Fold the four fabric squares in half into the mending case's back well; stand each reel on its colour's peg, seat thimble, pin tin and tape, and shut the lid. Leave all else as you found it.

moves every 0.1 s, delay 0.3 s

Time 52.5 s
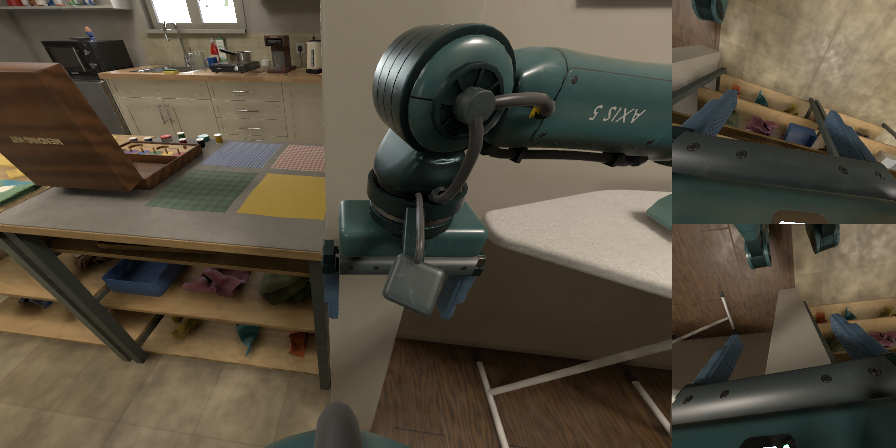C537 R515565291501600500400501501110e589520299 L372549289500600501400500500110e382501214 E500537

hold
E509498
E531494
E563488
E597482
E625476
E642473
E647472
E640474
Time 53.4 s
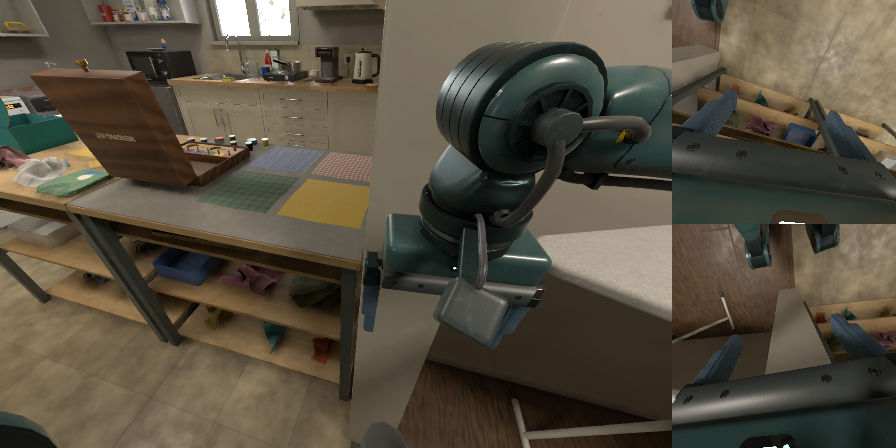C535 R528566287500600500402500522110e602521279 L388550314500600501402500521110e381502239 E512535

E620477
E589483
E552490
hold
hold
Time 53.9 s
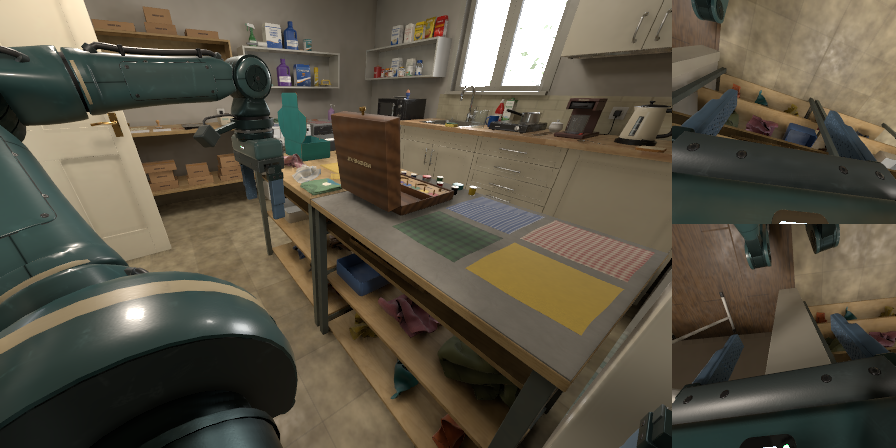C527 R560569253500600499442500582110e610524197 L475553367501600500442500581110e420505315 E555527

hold
hold
hold
hold
R501500496500504500500
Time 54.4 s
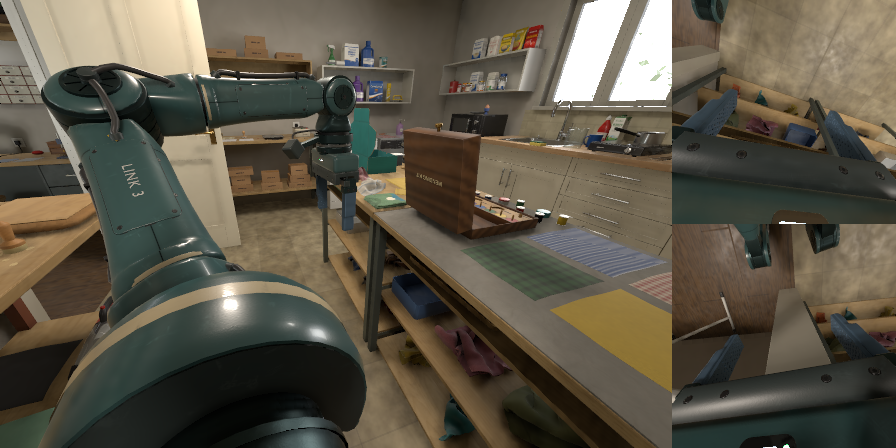C525 R564570241500600499458500591110e603525178 L500554369501600500457500590110e437506328 E565525

R502500492500508500500
R503500490500510500500
R503500489500511500500
R503500488500512500500
R504500487500514500500
R504500486500515500500
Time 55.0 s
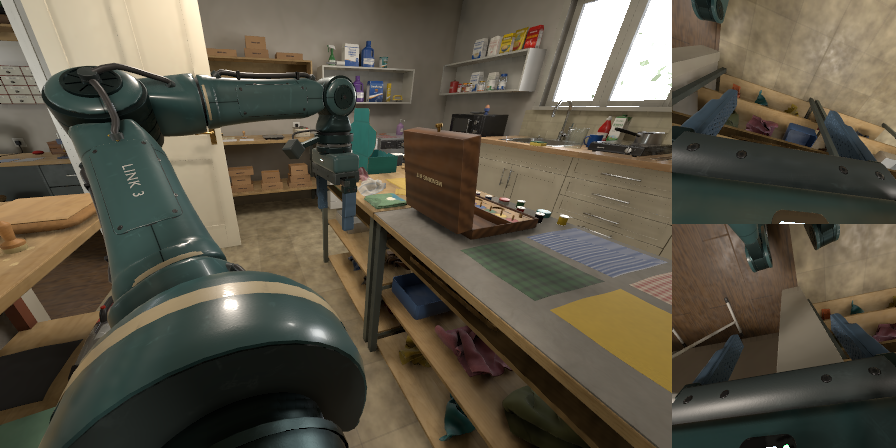C525 R565570238500600499468500595110e603525175 L500554369501600500457500590110e437506328 E565525

R504500484500515500500
R504500484500516500500
R505500483500517500500
R505500483500518500500e494498477
R505500482500518500500
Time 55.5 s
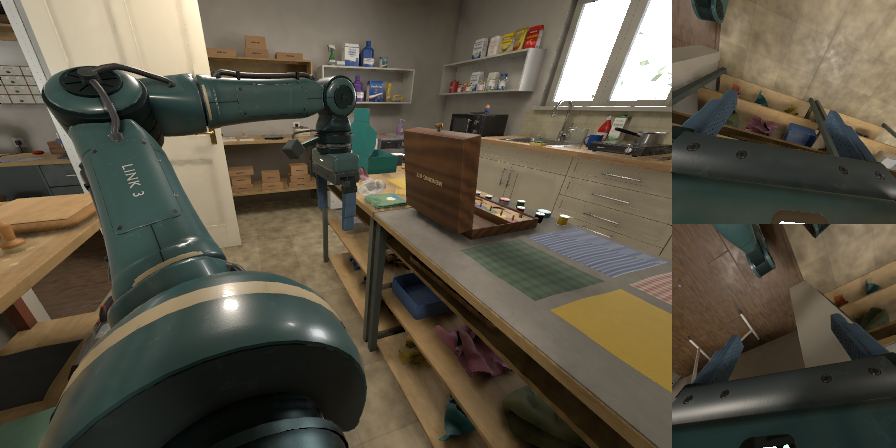C525 R567570231500600500494500600110e602525166 L500554369501600500457500590110e437506328 E565525

R504500482500518501500
R505500482499519501500
R505500481499519500500
R505500481500519500500
R505500481500519500500
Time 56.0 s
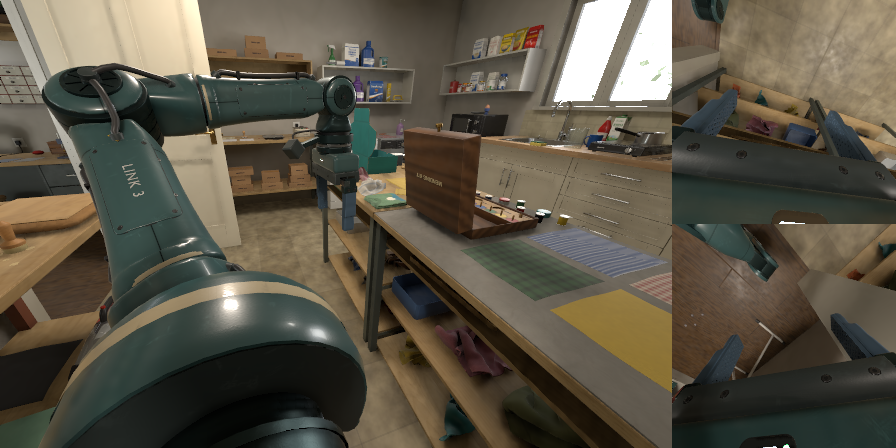C525 R569570221499600500527500596110e599525153 L500554369501600500457500590110e437506328 E565525

R505500482500518500500
R505500482500518500500
R505501482500518500500e487503478
R505500483500518500500
R504500484500517500500
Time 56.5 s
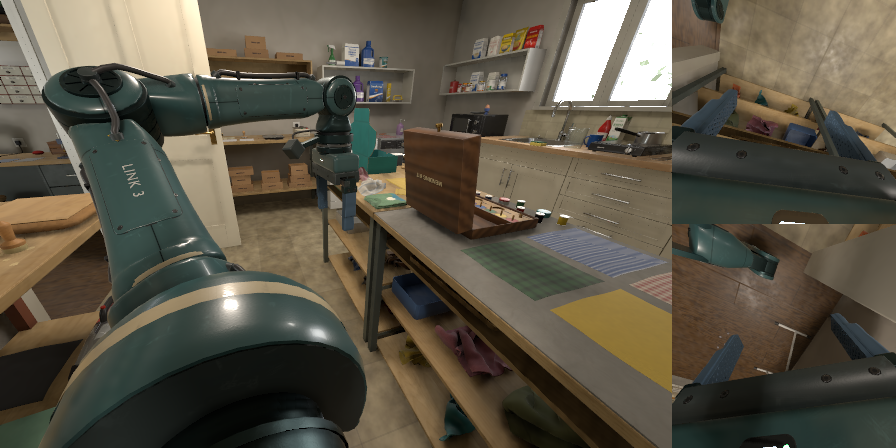C525 R572570212499600500558500581110e594527141 L500554369501600500457500590110e437506328 E565525

R504500484499517500500
R504500484499516500500
R504500485500515500500
R504500486500514500500
R504500487500513500500
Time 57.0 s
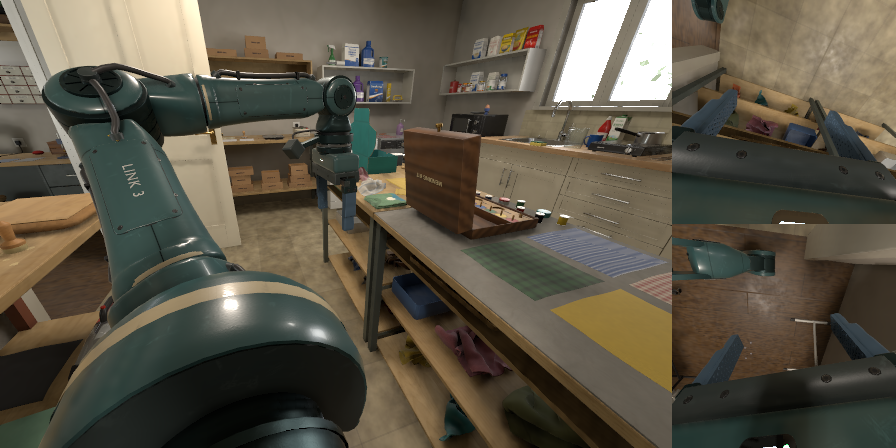C525 R574570203499600500581501558110e588530130 L500554369501600500457500590110e437506329 E565525

R503500489500511500500
R503500490500510500500
R502500491500509500500
R501500495
R500500498500502500500
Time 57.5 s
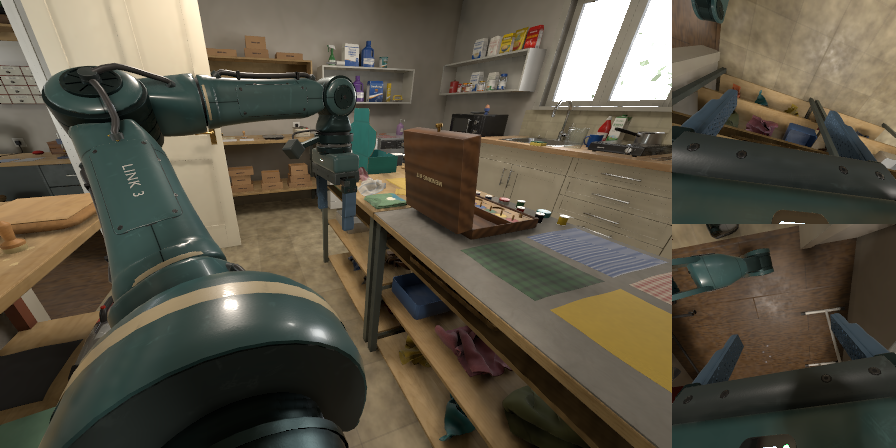C525 R576570196499600501593500537110e583534123 L500554369501600500457500590110e437506328 E565525

hold
hold
hold
B500502500
B500505499
B501508499
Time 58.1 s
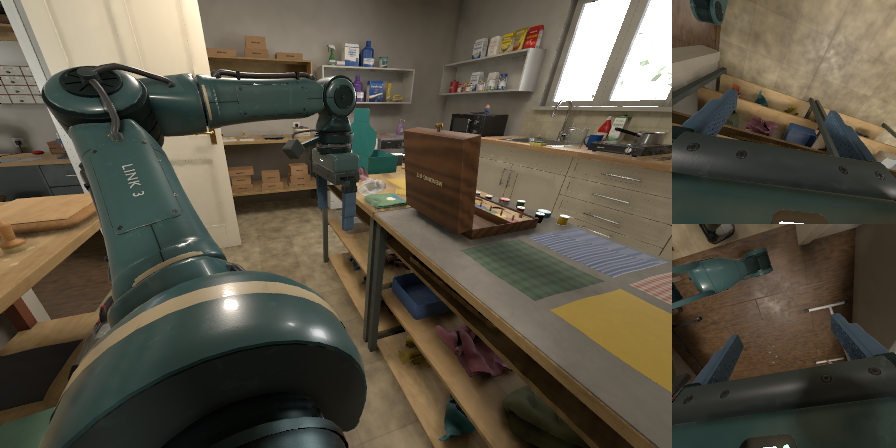C525 R577570194499600501595500531110e580536121 L500554369501600500457500590110e437506328 E565525

B501511498
B501515497
B501518497
R500500501 B501521497
B502524496
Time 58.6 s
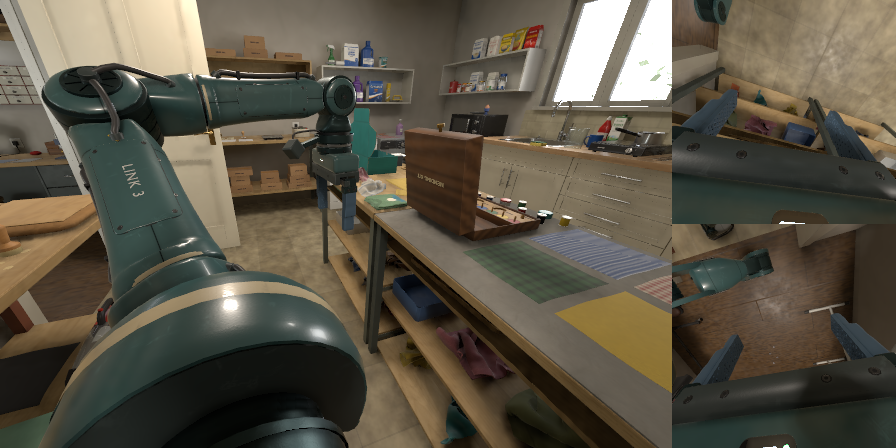C525 R577570194499600501595500531110e581536120 L500554369501600500457500590110e437506328 E565525

B502527495
B502529495
B502531495
B503533495
B503535494
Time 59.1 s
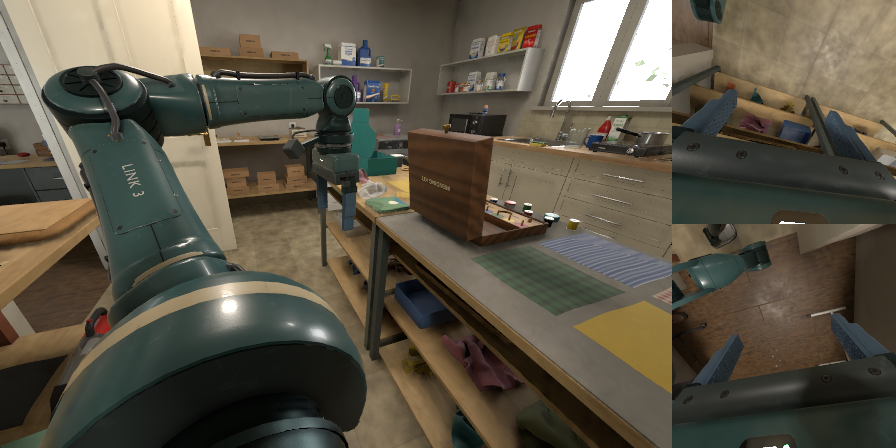C525 R577570194499600501595500531110e581536119 L500554369501600500457500590110e437506327 E565525

B503537494
B502538494
B503539494
B503540493
B503540493
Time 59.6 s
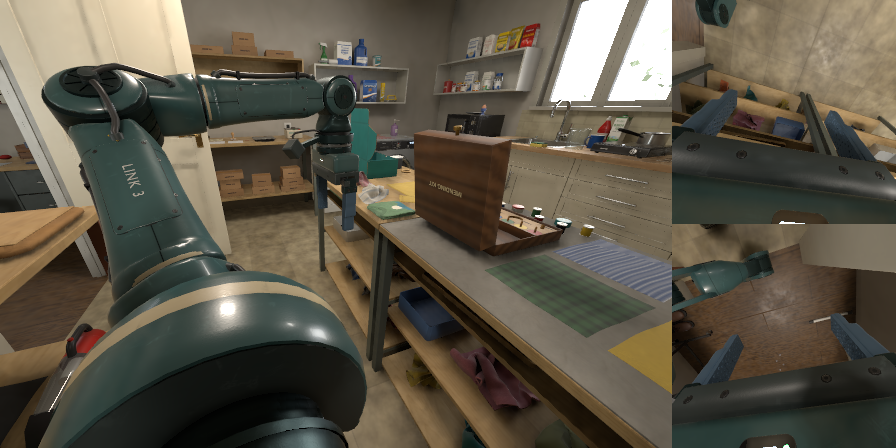C525 R577570194499600501595500531110e581536121 L500554369501600500457500590110e437506329 E565525

B503540493
B503540493
B503540493
B503539494
B503538494
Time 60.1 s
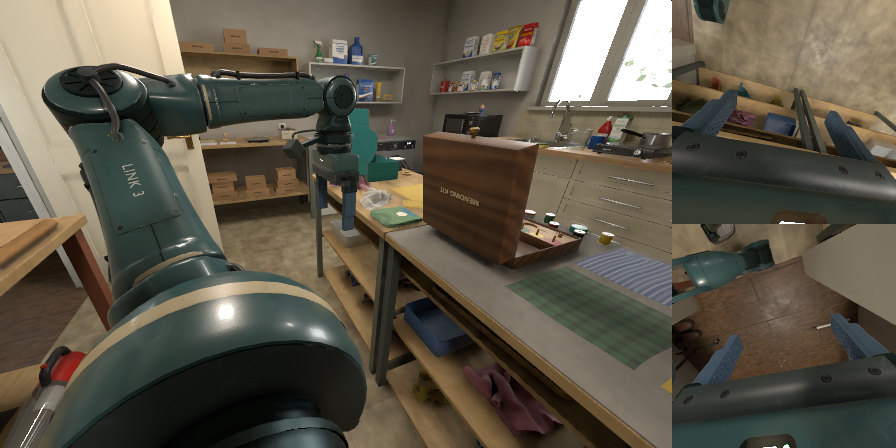C525 R577570194499600501595500531110e582536119 L500554369501600500457500590110e438506326 E565525

B502536494
B502534494
B502533495
B503531495
B502529495
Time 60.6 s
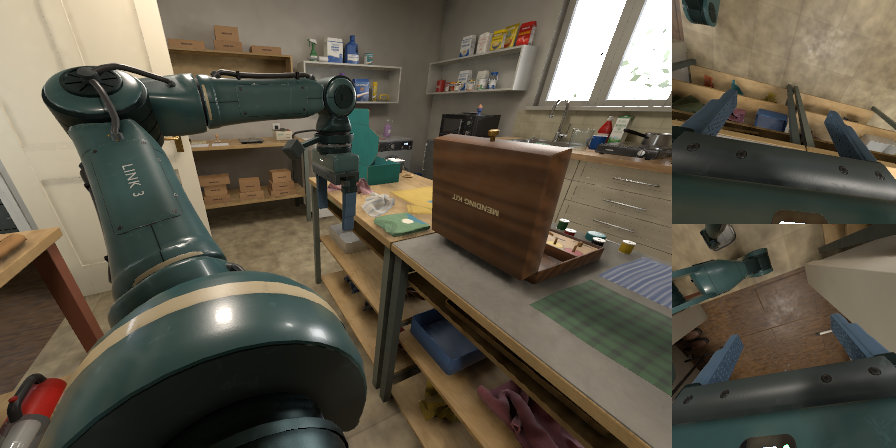C525 R577570194499600501595500531110e582536119 L500554369501600500457500590110e437506327 E565525

B502526496
B501523496
B502520496
B501518497
B501515498
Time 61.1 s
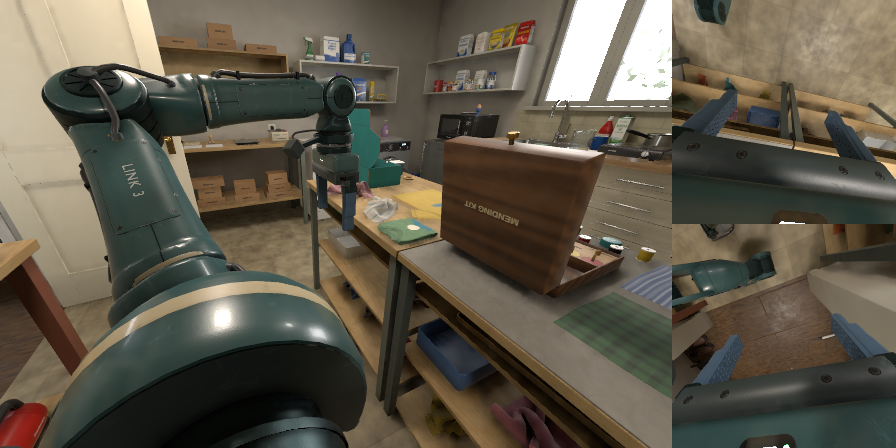C525 R577570194499600501595500531110e581536121 L500554369501600500457500590110e437506328 E565525

B501511498
B501507499
B500504499
hold
B500501500
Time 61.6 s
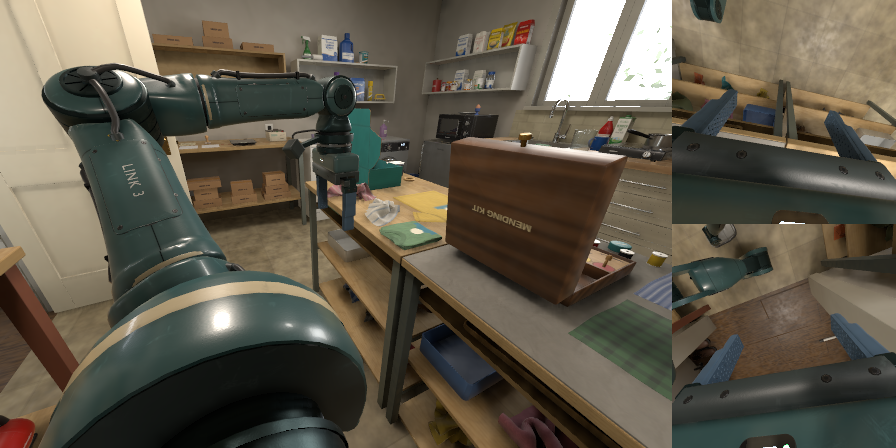C525 R577570194499600501595500531110e581536120 L500554369501600500457500590110e437506328 E565525

B500502501
B500504500
B500506500
B501508500
B501509500
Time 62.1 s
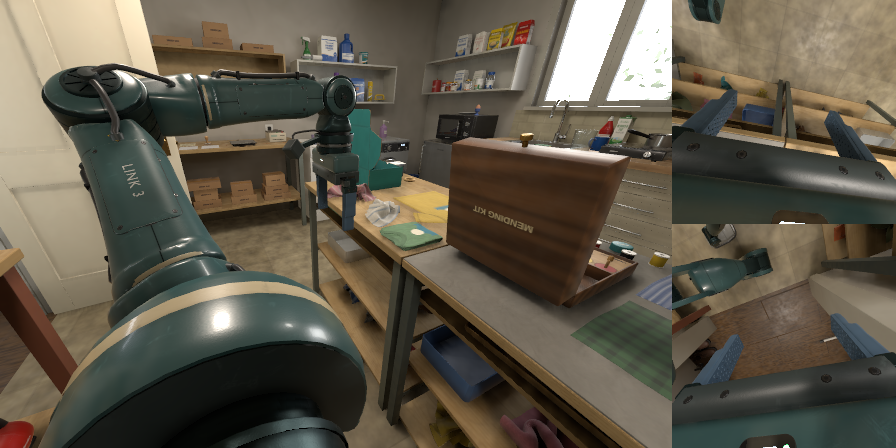C525 R577570194499600501595500531110e581536121 L500554369501600500457500590110e437506328 E565525

B501511500
B500512500
B500513500
B500514500
B501516500
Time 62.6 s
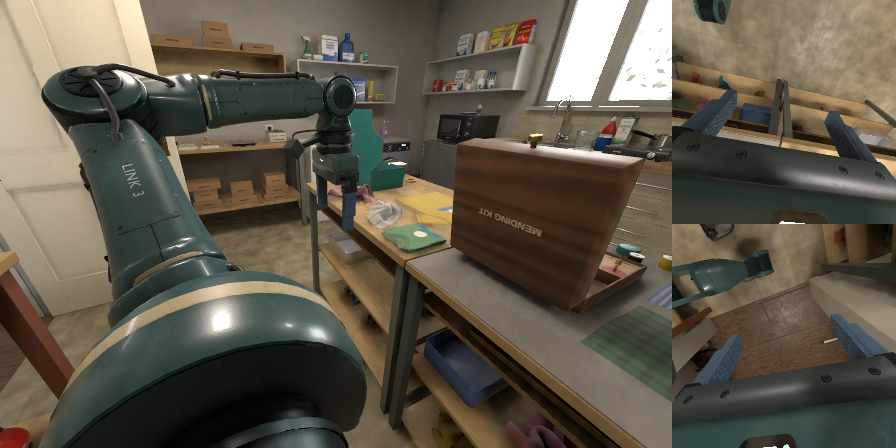C525 R577570194499600501595500531110e581536120 L500554369501600500457500590110e437506328 E565525

B501518500
B501519500
B501520500
B501521500
B501523501
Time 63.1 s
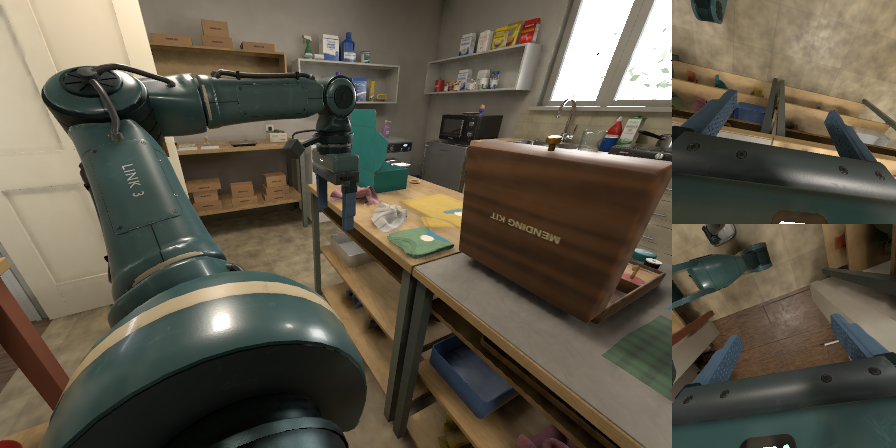C525 R577570194499600501595500531110e581536121 L500554369501600500457500590110e437506328 E565525

B501524501
B501525500
B501526500
B501528500
B501529500
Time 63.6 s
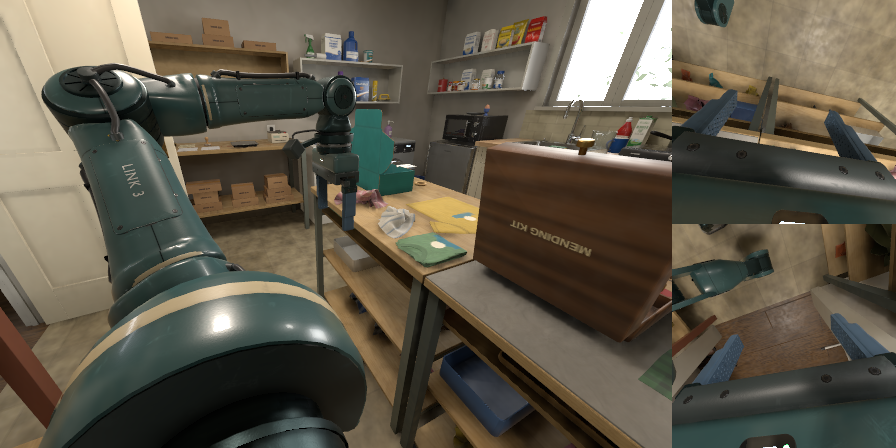C525 R577570194499600501595500531110e581536121 L500554369501600500457500590110e437506328 E565525

B501530500
B502531500
B502532500
B501533500
B501534501
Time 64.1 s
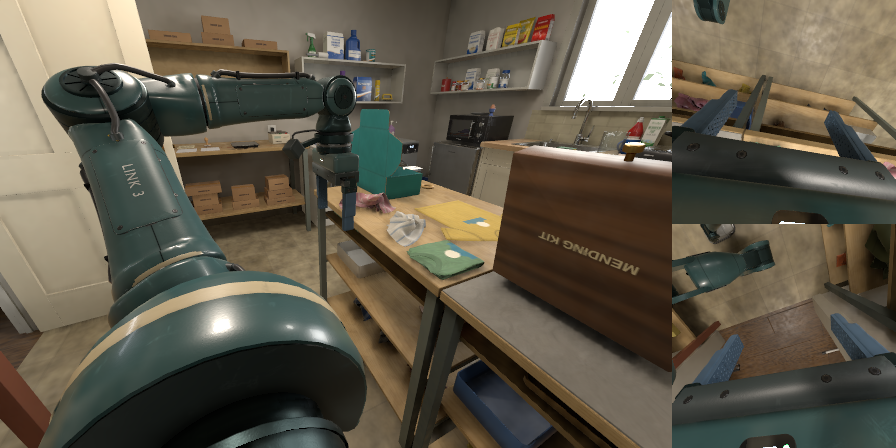C525 R577570194499600501595500531110e581536121 L500554369501600500457500590110e437506328 E565525

B501535501
B502536500
B502536500
B502537500
B501538500
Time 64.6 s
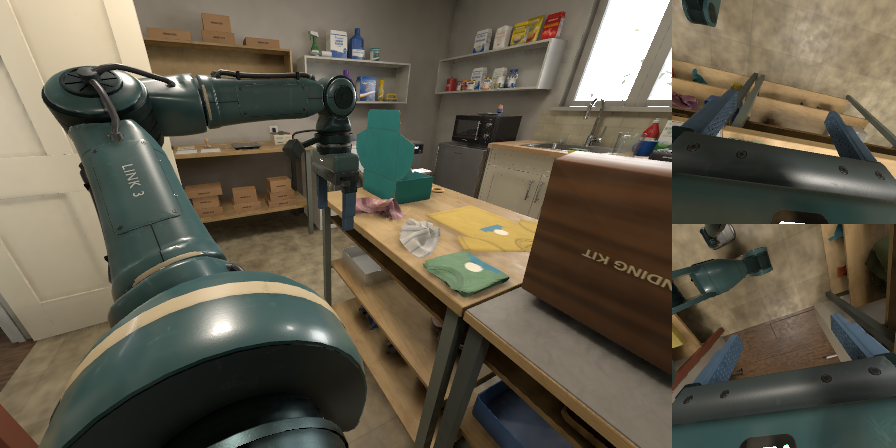C525 R577570194499600501595500531110e581536119 L500554369501600500457500590110e438506327 E565525

B501539500
B502539501
B502539501
B502540500
B502541500
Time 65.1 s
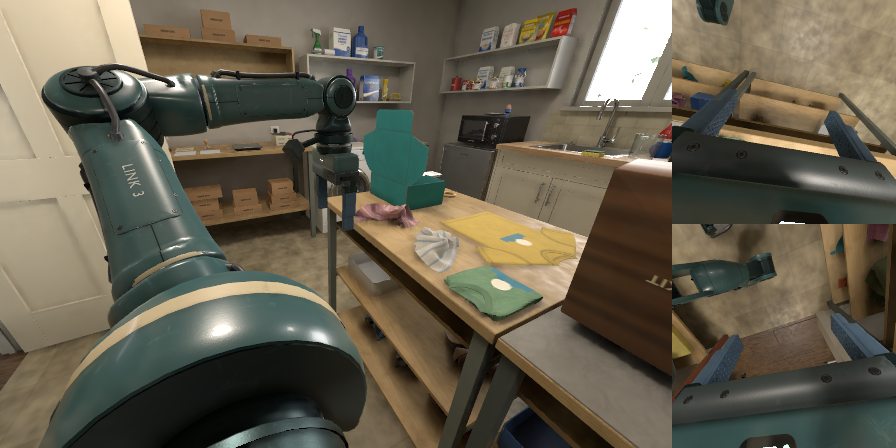C525 R577570194499600501595500531110e581536121 L500554369501600500457500590110e437506328 E565525

B502541500
B502541500
B502542500
B502542500
B501542501
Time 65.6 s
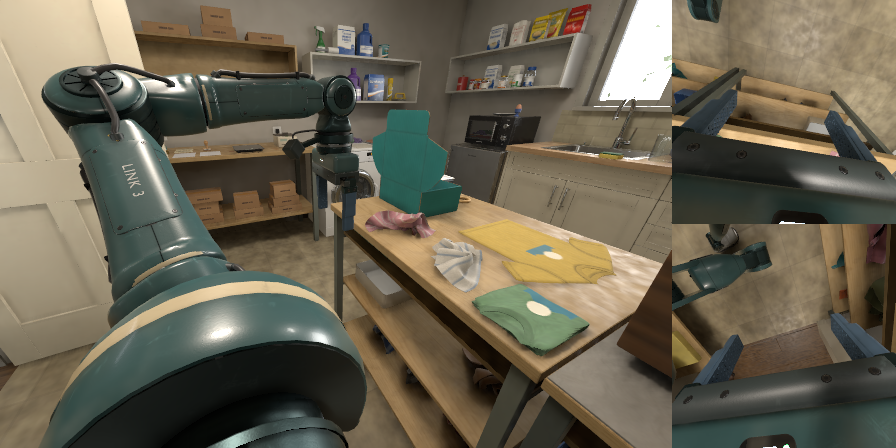C525 R577570194499600501595500531110e581536119 L500554369501600500457500590110e438506326 E565525

B501542501
B502542500
B502542500
B502543500
B502543500
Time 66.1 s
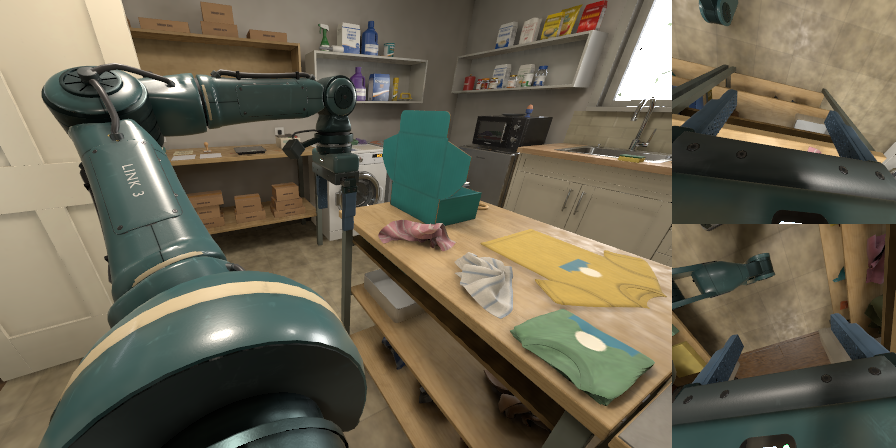C525 R577570194499600501595500531110e582536119 L500554369501600500457500590110e438506326 E565525

B502542500
B502542501
B502541501
B502541500
B501541500
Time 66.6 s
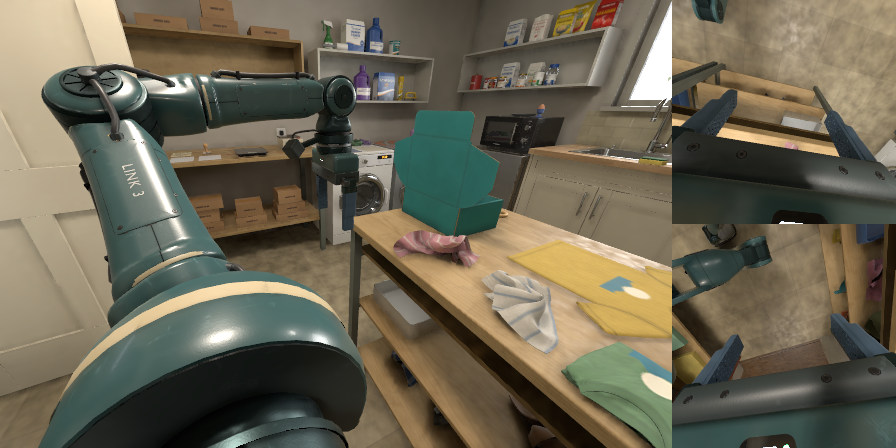C525 R577570194499600501595500531110e581536119 L500554369501600500457500590110e438506326 E565525

B501541500
B502540500
B502540500
B502539501
B502539501
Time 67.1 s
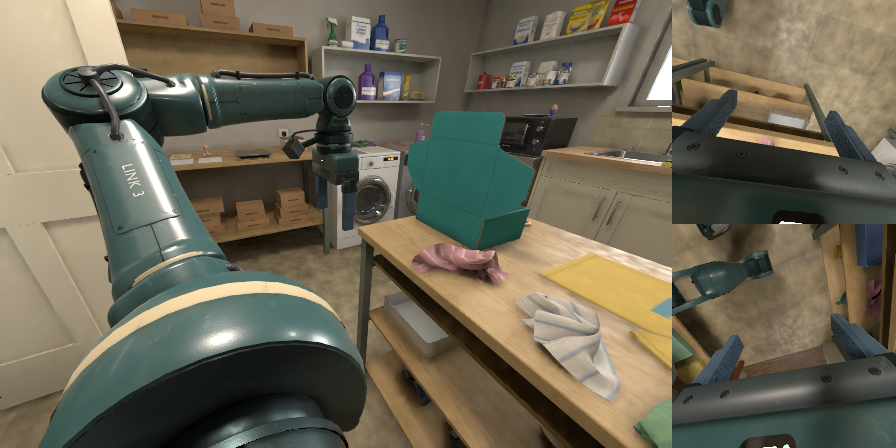C525 R577570194499600501595500531110e582536119 L500554369501600500457500590110e438506326 E565525

B502538500
B501537500
B501536500
B501535500
B502535500
